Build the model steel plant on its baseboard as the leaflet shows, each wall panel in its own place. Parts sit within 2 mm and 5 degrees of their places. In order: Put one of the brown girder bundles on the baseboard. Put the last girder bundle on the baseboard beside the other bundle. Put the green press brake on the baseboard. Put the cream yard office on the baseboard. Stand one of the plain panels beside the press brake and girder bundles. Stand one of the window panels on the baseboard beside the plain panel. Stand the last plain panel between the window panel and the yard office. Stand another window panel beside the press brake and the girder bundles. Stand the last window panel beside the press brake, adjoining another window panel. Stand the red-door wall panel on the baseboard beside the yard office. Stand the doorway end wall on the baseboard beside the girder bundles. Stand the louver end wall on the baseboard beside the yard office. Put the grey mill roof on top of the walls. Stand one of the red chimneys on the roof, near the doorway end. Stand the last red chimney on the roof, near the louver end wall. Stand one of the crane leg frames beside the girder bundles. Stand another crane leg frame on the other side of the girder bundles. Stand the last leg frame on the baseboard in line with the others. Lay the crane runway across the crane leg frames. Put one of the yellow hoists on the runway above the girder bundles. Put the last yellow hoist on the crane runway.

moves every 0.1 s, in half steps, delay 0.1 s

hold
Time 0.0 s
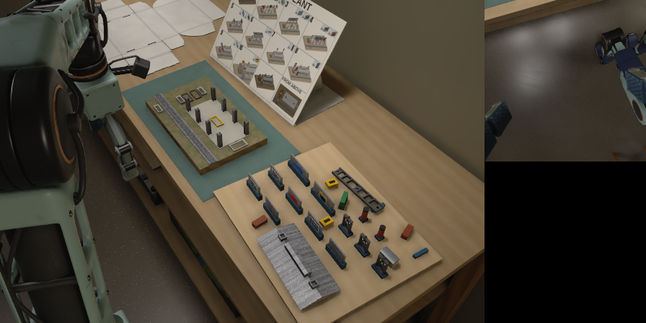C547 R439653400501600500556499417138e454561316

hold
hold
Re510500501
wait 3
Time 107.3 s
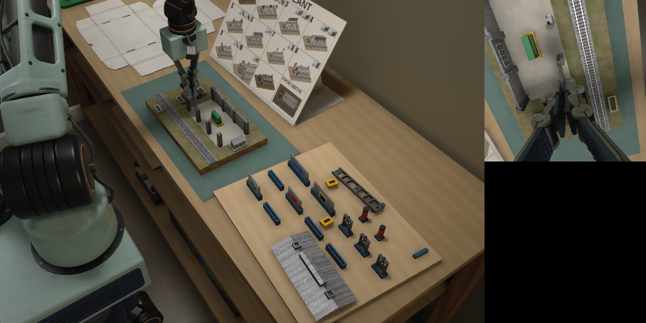C547 R463690491500600500416499446001e415573434

R500512500
R500512500
R500510500
R500510500
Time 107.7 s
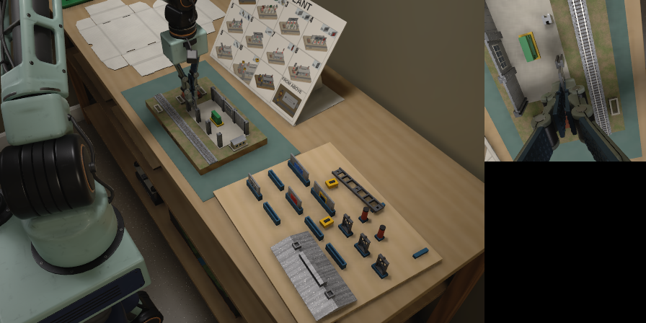C547 R463693491499600500416499446001e416575435

R500512500
R500512500
R500512500
R501510498
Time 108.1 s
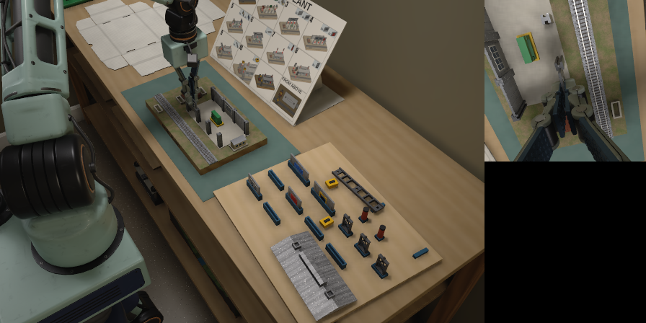C547 R463695491500600500416499446001e416576436

R500510500
R500512500
R500512500
R500512500
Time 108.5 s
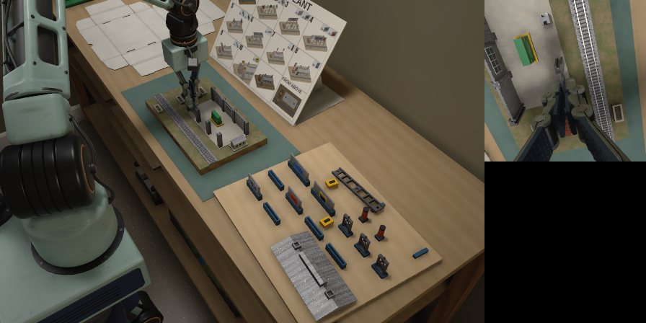C547 R463698491499600500416499446001e416577437

R500510500
R500510500
R500508500
R500506500
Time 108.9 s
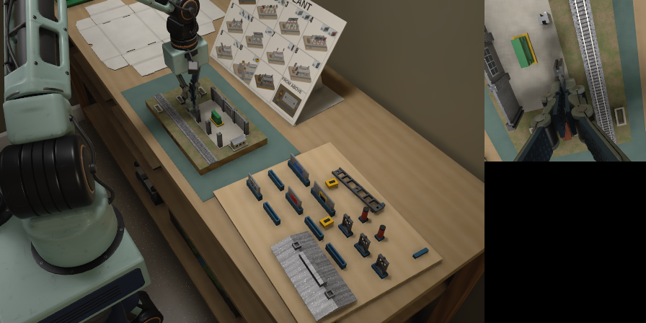C547 R463700491499600500416499446001e417578438

hold
hold
R500500500
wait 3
R500500500500500500510
R500500500500500500503
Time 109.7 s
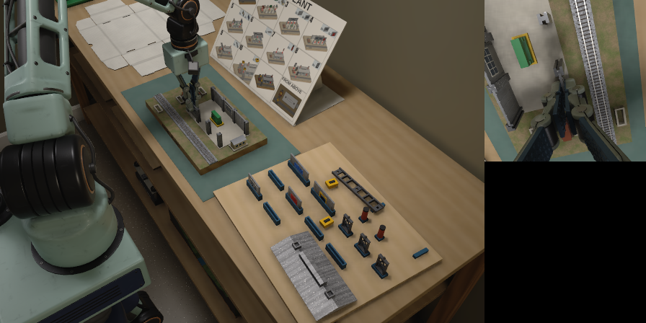C547 R463700491500600500416499446001e417578438

R500494500
R501476498
R505458491500500500504
R515452474
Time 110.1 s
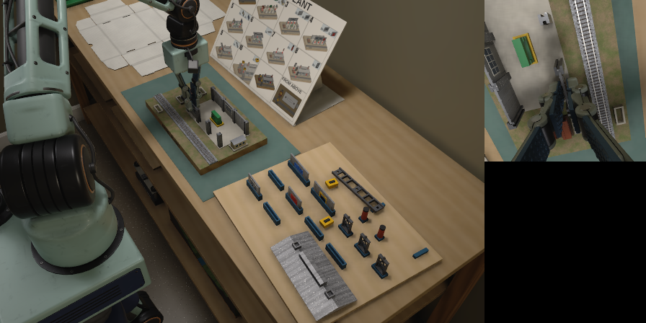C547 R463698491500600500416500446008e417577437

R529460454
R544480431498502499500
R555494416498504499500
R557500408499504502500
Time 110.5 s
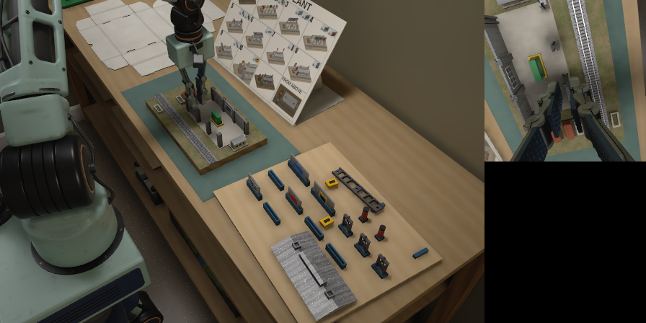C547 R469690481500600500416500446012e419569431

R559500405499504502500e533470478
R558500406
R558500406498504499500
R558502406
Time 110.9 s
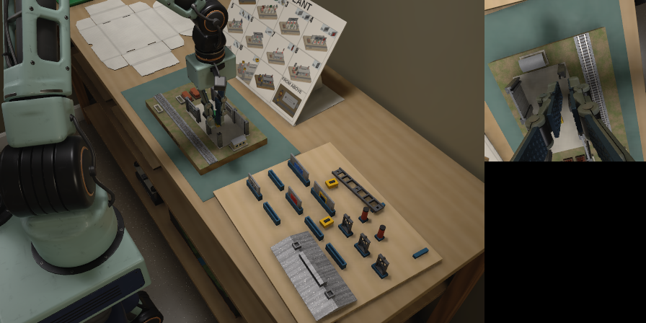C547 R481690461499600500414499448012e427562426

R559506405498504499500
R557508408
R555508412498502499500
R549510422498504499500e543496490
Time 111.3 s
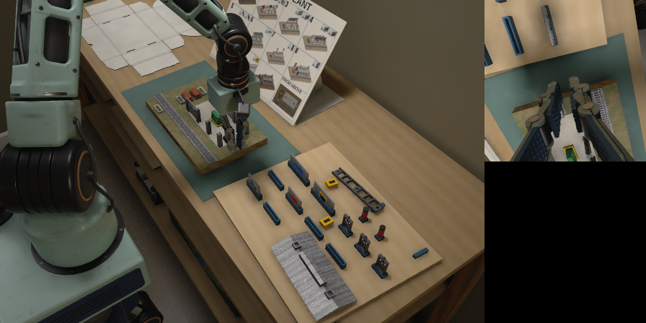C547 R494691441499600500413499451012e438557421

R536514440e534504497
R521522464e528510504
R509526484e520512509
R504518498e509510508
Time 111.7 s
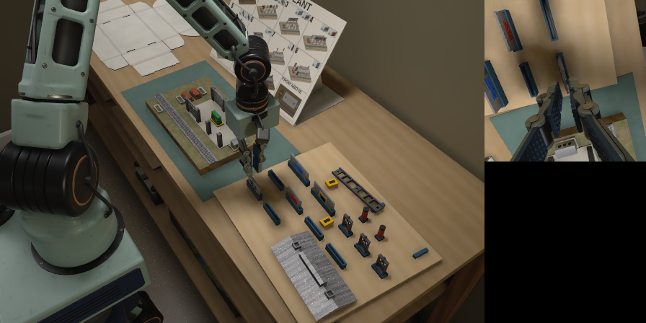C547 R502694427499600500412499452012e446557419

R500508500e502506504
Re499502502
hold
hold
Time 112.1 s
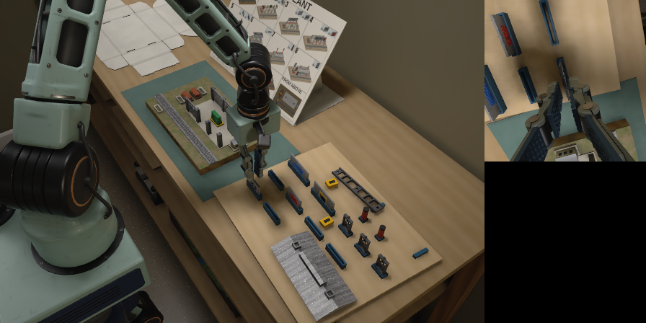C547 R502697427499600500412499452012e448559421

R501518498
R503532499
R503536499
R500530500
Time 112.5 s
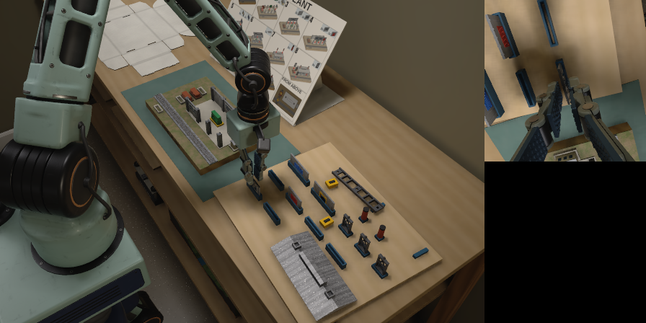C547 R502700427500600499412499452012e450561422

R500518500
R500506500
hold
R498498499500500500488
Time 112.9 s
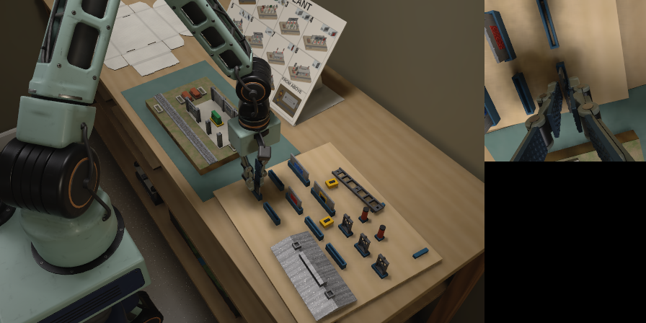C547 R503705427500600499412499452012e452563424

R500500500
hold
hold
hold
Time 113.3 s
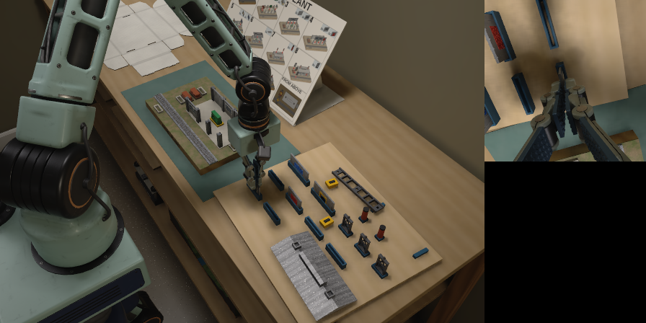C547 R503704427500600499412499452002e452563423

hold
R500498500
R500486500
R500472500
R500466500
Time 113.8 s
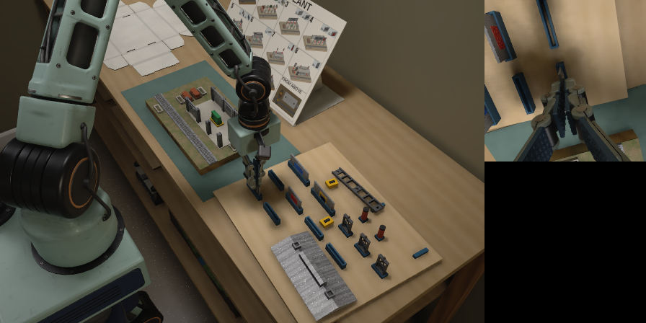C547 R503703427500600499412499452001e451562423

R500468500
R499480502
R500494500
hold
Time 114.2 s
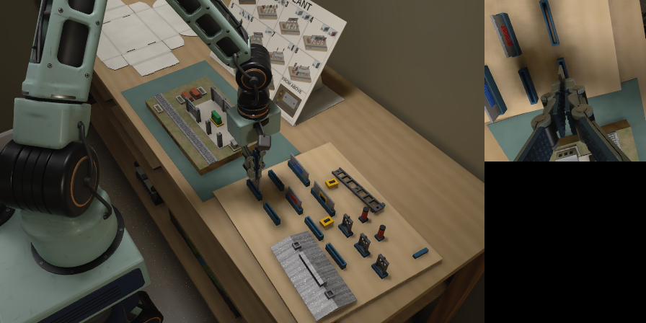C547 R502697427500600499412499452001e448559420

hold
R497486505
R492472514
R478468534
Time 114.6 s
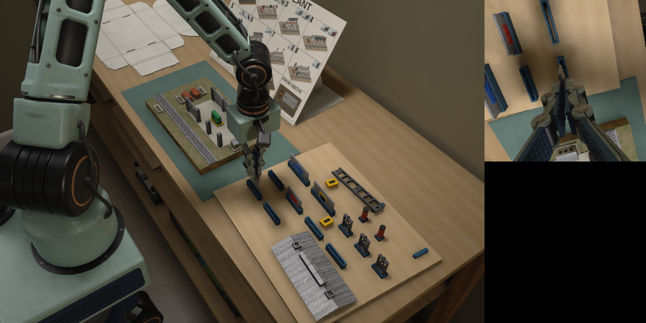C547 R502695428500600500412499452001e447558420

R467470555500498500500
R457468572500496500500e441496506
R453466579500496500500
R448468583
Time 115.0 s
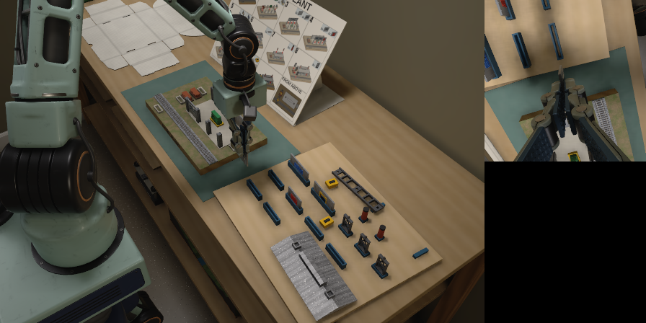C547 R494688440500600500413500451001e437556420

R449476586500496500500
R449486586
R445494588501496503500
R446498587501496503500
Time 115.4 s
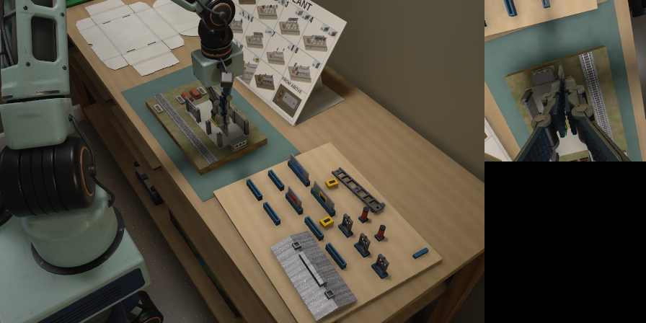C547 R483683459500600499414499449001e426558422

R449498586502496501500
R456500574e471526523
R466504556500498500500
R478514534
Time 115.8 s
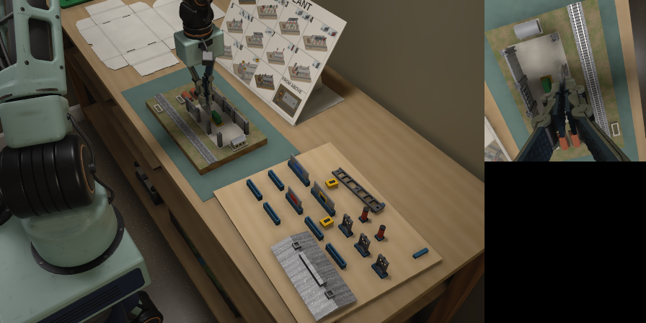C547 R473683476500600498415499447001e420563427

R491522516502498501500
R498520503
R500512500
R500504500
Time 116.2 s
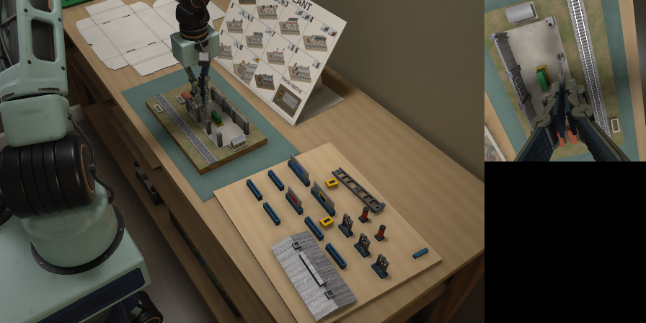C547 R471687479499600499416499446001e419567430

hold
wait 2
R500502500
R498504499
R498506499
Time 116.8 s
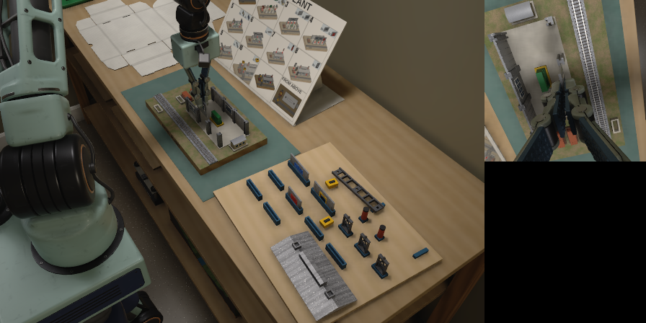C547 R471687479499600499416499446001e419567430

R500506500
R500506500
R500506500
R501506498
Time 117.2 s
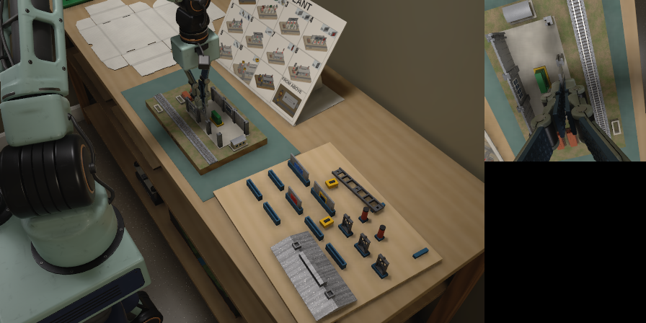C547 R471689479499600499416499446001e419568431

R501506498
R500506500
R500508500
R500512500
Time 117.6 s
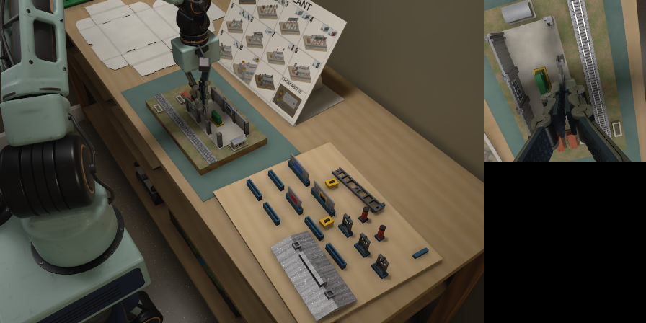C547 R471690479499600499416499446001e420568431

R500512500
R500512500
R500510500
R500510500
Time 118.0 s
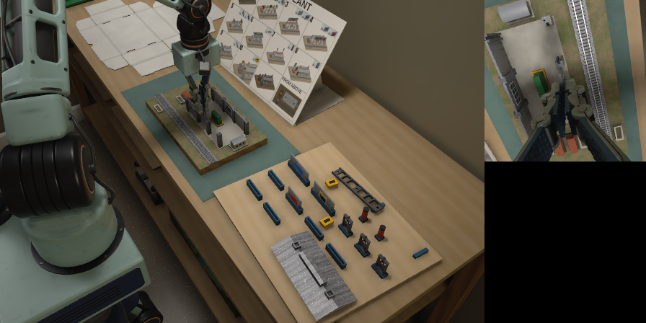C547 R471693479499600499416499446001e420569432

R500512500
R500512500
R500512500
R500510500
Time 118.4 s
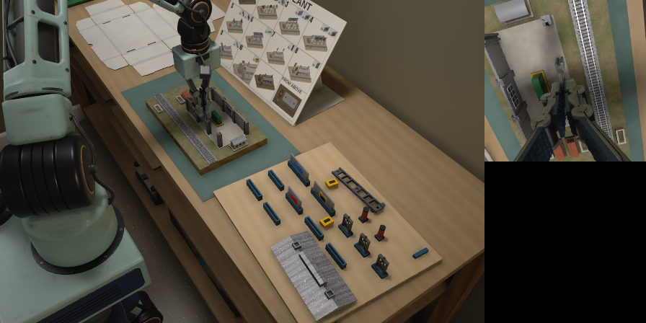C547 R471695479499600499416499446001e420571433

R500510500
R500512500
R500512500
R500510500
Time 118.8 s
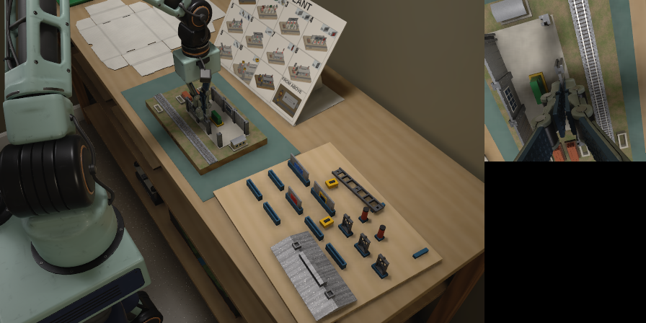C547 R471698479499600499416499446001e421572434

R501510498
R501510498
R500510500
R500508500
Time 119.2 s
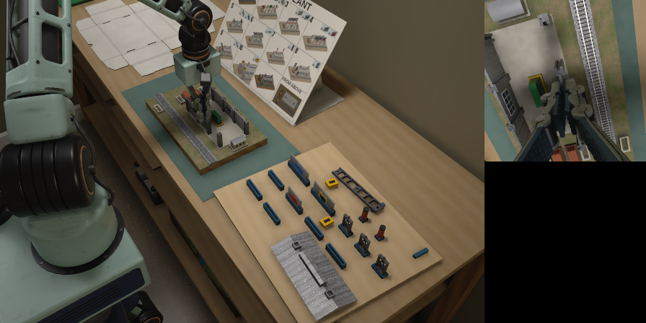C547 R471700479499600499416499446001e421573435

hold
R500500500
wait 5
R500500500500500500510
R500500500501500498503
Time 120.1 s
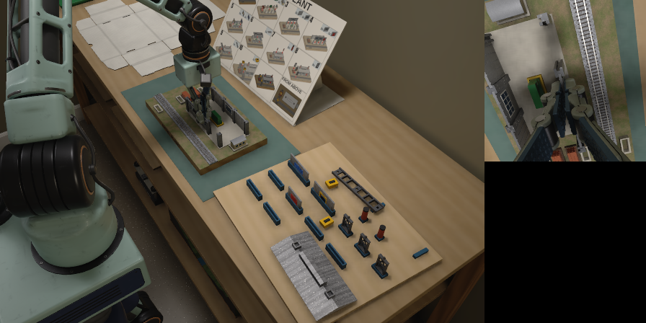C547 R471700479499600499416499446001e421573435

R501494498
R501476498500500500500
R503460495500500500504
R514452483
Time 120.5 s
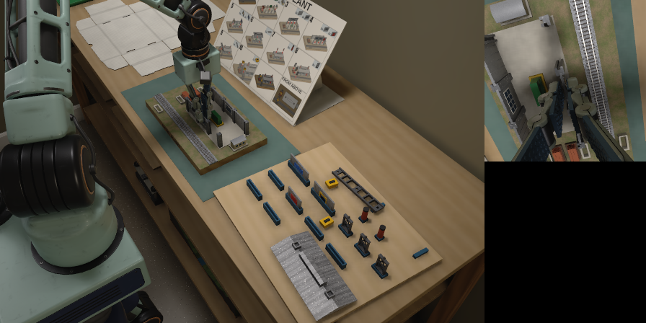C547 R471697479500600499416500446008e421572434

R530456464
R550474445499502502500
R563492430
R571500421500504500500
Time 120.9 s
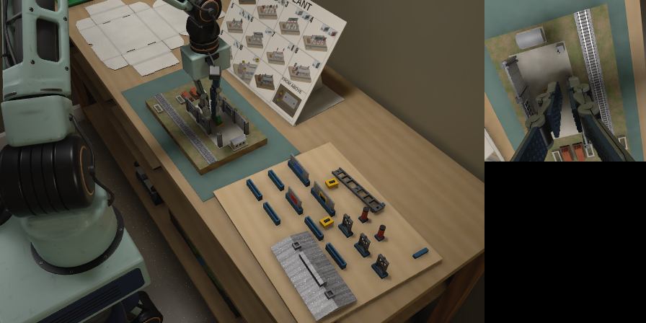C547 R479690469500600499416499446012e424565429

R569500420
R569502420498502499500e543490490
R571504421498504499500e543494493
R571504421e550494489
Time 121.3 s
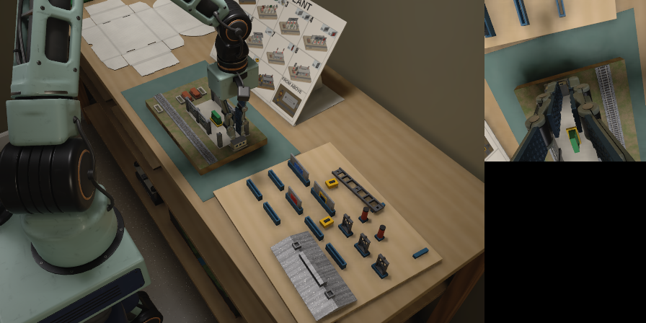C547 R494690452500600499414499448012e434561425

R572504419e555496485
R569506420500504500500
R569506420
R570504418498504499500
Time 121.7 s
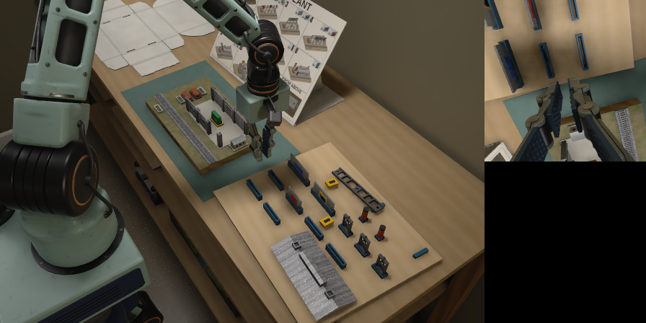C547 R509691435499600500413499451012e446560422

R568506421
R557506436
R545510450501502498500
R526518471
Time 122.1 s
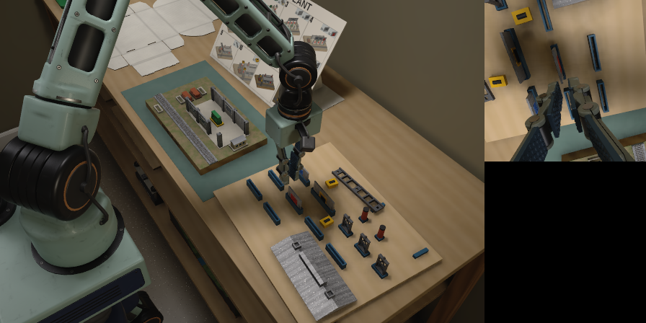C547 R523692419499600500412499452012e459561418

R511524485
R504520498498500499500
R500510500
hold
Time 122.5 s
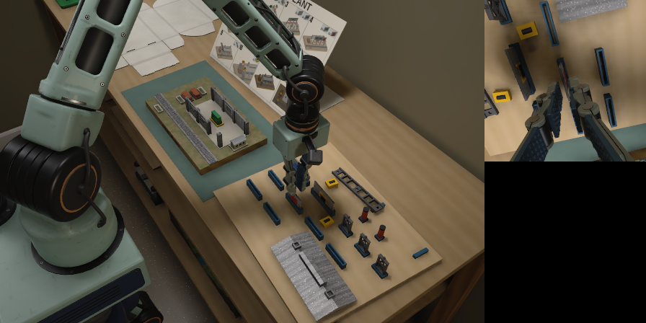C547 R525696416500600500412500452012e464563418

hold
R500500500
hold
R500506500
R501520503
R501532503499502502500
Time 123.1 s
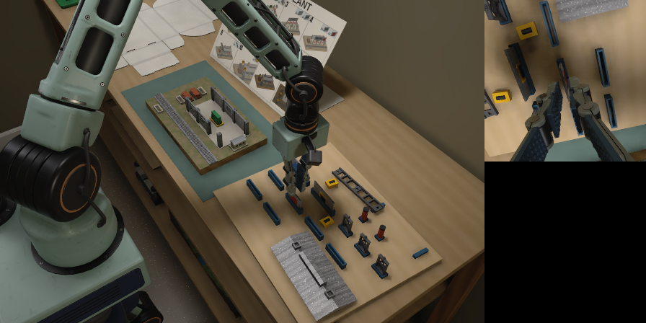C547 R525697416500600500412500452012e464564418

R500536500
R500530500e512518511
Re505510507
hold
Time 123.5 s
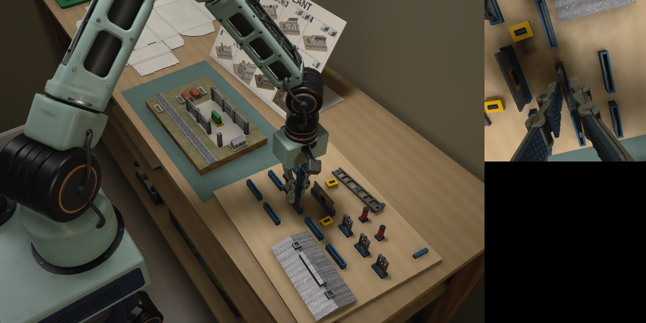C547 R525704416499600499412499453012e468568421

R500500500
R500500500500500500488
hold
R500500500
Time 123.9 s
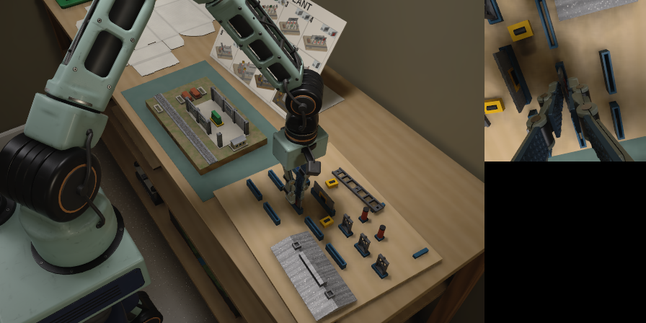C547 R525704417499600499412499453005e468568421

hold
hold
hold
R500496500
R500484500
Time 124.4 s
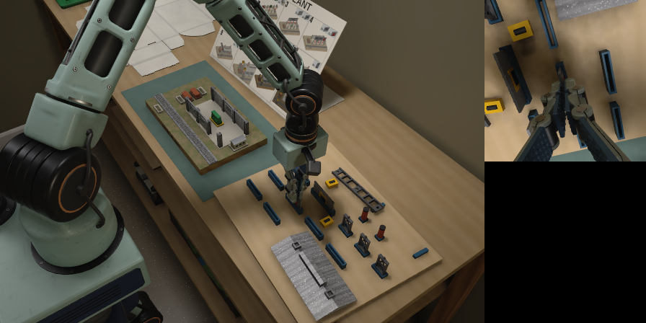C547 R525704417499600499412499453001e468568421

R500472500
R500466500
R500468500
R498482499500500500500
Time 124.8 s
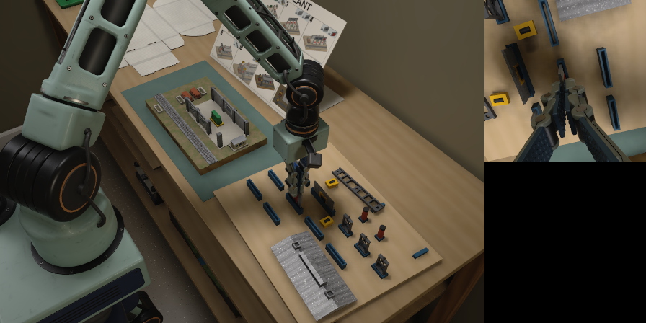C547 R525698417499600500412499453001e465565420

R500494500
hold
hold
R497488505
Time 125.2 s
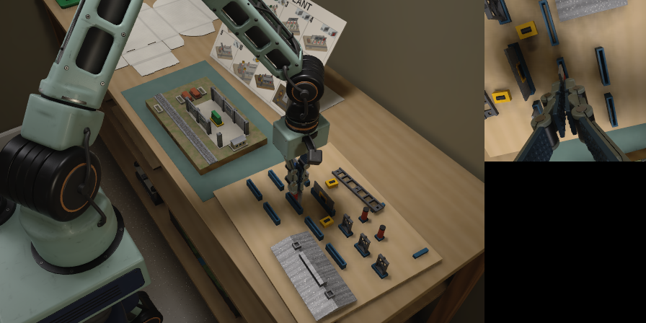C547 R525697417499600500412499453001e464564419

R491476511
R473476526500498500500
R459482543
R446484559500498500500
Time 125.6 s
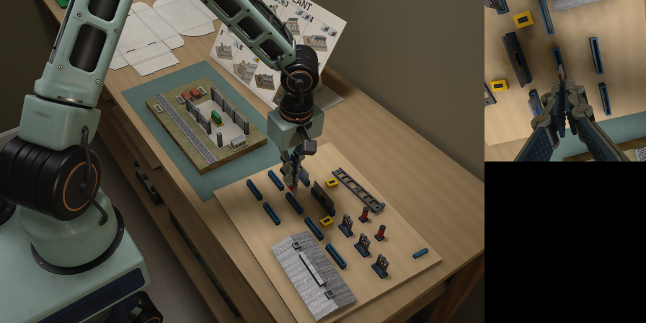C547 R521693421500600500412500452001e460562419

R436482567499496502500
R434480571e435492513
R432480574500496500500e436494512
R434482571e440494507
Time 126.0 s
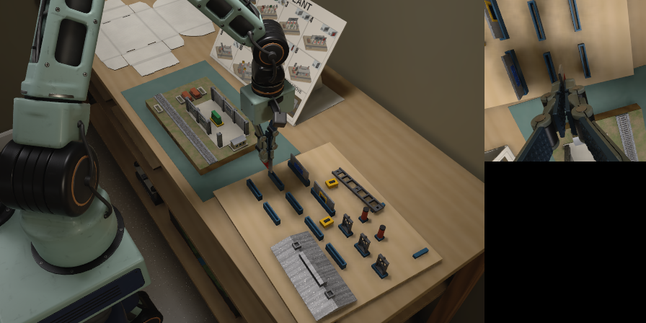C547 R508689435500600499413499450001e447559421

R433482572502496501500
R433482572
R433484572499496502500
R434488571
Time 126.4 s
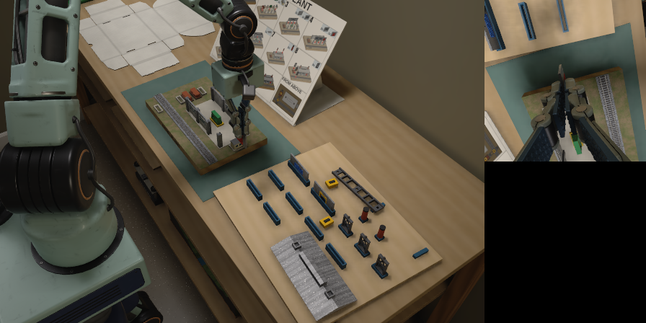C547 R493685451500600499414500448001e435558422

R437492570500496500500
R446496559
R458502545502498501500
R475514527
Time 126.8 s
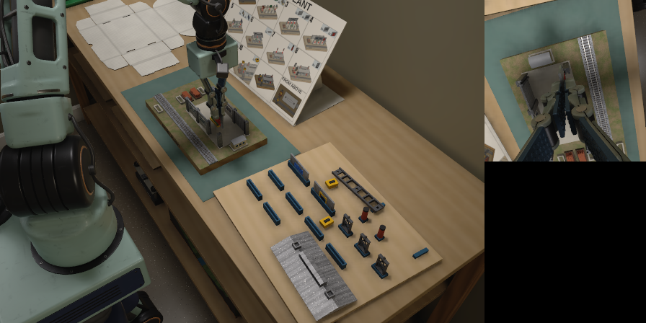C547 R480683465500600498416499446001e425559424

R489524512
R496520502
R500510500
hold
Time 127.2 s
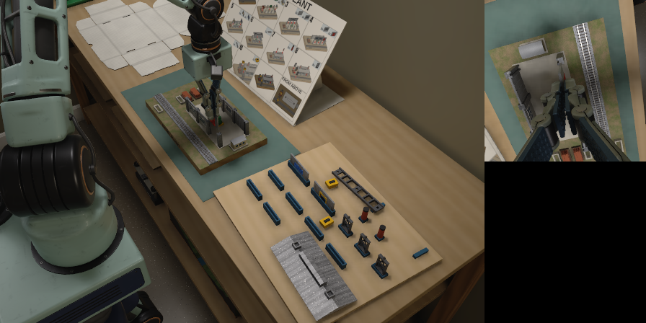C547 R478687467500600499416499446001e424562426

R500502500
hold
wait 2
R500504500
R500508500
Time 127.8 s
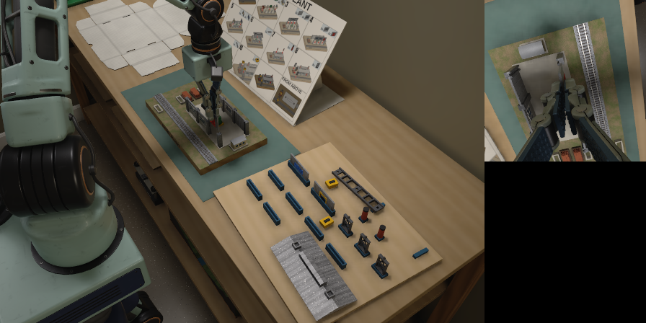C547 R478687467500600499416499446001e425562426

R500508500
R500506500
R500504500e495506504
R500506500
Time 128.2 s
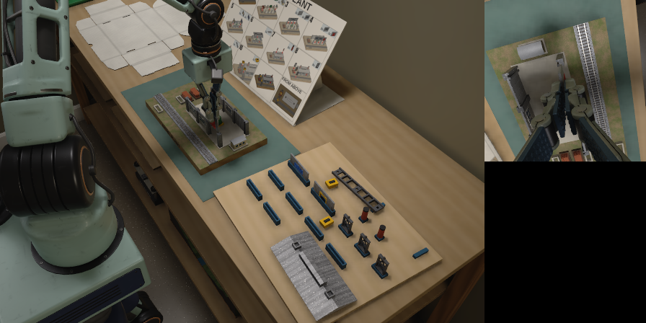C547 R478689467500600499416499446001e425563427

R500508500
R501510498
R500512500
R500512500
